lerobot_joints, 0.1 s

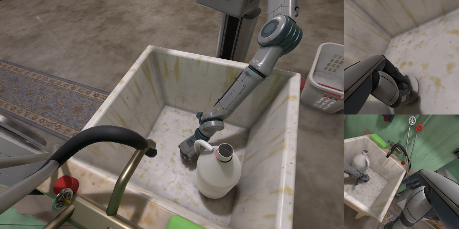R joints 145 34 85 98 83 99 -165, 430 -1 667, 0 0 -100, 92 39 0, 93, tips 15 -10 122, 21 103 119, 4 105 123, -13 105 119, -28 101 98. L joints 79 35 43 58 -78 -3 8, 644 294 24, 6 9 -99, -94 35 -3, 9, tips 16 -32 121, 21 -56 121, 4 -55 123, -12 -50 120, -28 -52 107. Torso joints 660. Camera 844 496 780, -33 -45 -83, -71 70 -10
{"right_j1.pos": 144.8, "right_j2.pos": 33.7, "right_j3.pos": 85.4, "right_j4.pos": 97.7, "right_j5.pos": 83.3, "right_j6.pos": 98.6, "right_j7.pos": -165.1, "right_grip.pos": 100, "right_thumb_x.pos": 14.8, "right_thumb_y.pos": -9.7, "right_thumb_z.pos": 122.0, "right_index_x.pos": 21.3, "right_index_y.pos": 103.4, "right_index_z.pos": 119.1, "right_middle_x.pos": 3.9, "right_middle_y.pos": 105.1, "right_middle_z.pos": 122.9, "right_ring_x.pos": -12.6, "right_ring_y.pos": 105.4, "right_ring_z.pos": 119.5, "right_little_x.pos": -28.4, "right_little_y.pos": 101.5, "right_little_z.pos": 98.4, "left_j1.pos": 79.2, "left_j2.pos": 35.3, "left_j3.pos": 42.9, "left_j4.pos": 57.6, "left_j5.pos": -78.1, "left_j6.pos": -3.1, "left_j7.pos": 7.6, "left_grip.pos": 10, "left_thumb_x.pos": 15.8, "left_thumb_y.pos": -31.7, "left_thumb_z.pos": 121.3, "left_index_x.pos": 20.6, "left_index_y.pos": -56.1, "left_index_z.pos": 121.4, "left_middle_x.pos": 4.2, "left_middle_y.pos": -55.1, "left_middle_z.pos": 123.3, "left_ring_x.pos": -12.4, "left_ring_y.pos": -49.8, "left_ring_z.pos": 119.6, "left_little_x.pos": -27.6, "left_little_y.pos": -52.2, "left_little_z.pos": 106.7, "t1.pos": 660.5}

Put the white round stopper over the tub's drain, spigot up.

{"right_j1.pos": 144.6, "right_j2.pos": 33.1, "right_j3.pos": 85.3, "right_j4.pos": 97.0, "right_j5.pos": 83.2, "right_j6.pos": 98.5, "right_j7.pos": -165.3, "right_grip.pos": 100, "right_thumb_x.pos": 14.8, "right_thumb_y.pos": -9.7, "right_thumb_z.pos": 122.0, "right_index_x.pos": 21.3, "right_index_y.pos": 103.4, "right_index_z.pos": 119.1, "right_middle_x.pos": 3.9, "right_middle_y.pos": 105.1, "right_middle_z.pos": 122.9, "right_ring_x.pos": -12.6, "right_ring_y.pos": 105.3, "right_ring_z.pos": 119.5, "right_little_x.pos": -28.4, "right_little_y.pos": 101.5, "right_little_z.pos": 98.4, "left_j1.pos": 74.8, "left_j2.pos": 36.0, "left_j3.pos": 49.4, "left_j4.pos": 55.0, "left_j5.pos": -76.8, "left_j6.pos": -5.4, "left_j7.pos": 2.4, "left_grip.pos": 7, "left_thumb_x.pos": 15.7, "left_thumb_y.pos": -32.6, "left_thumb_z.pos": 121.5, "left_index_x.pos": 21.4, "left_index_y.pos": -55.0, "left_index_z.pos": 121.3, "left_middle_x.pos": 4.3, "left_middle_y.pos": -53.3, "left_middle_z.pos": 122.7, "left_ring_x.pos": -12.4, "left_ring_y.pos": -49.7, "left_ring_z.pos": 119.5, "left_little_x.pos": -27.6, "left_little_y.pos": -52.6, "left_little_z.pos": 106.9, "t1.pos": 659.8}
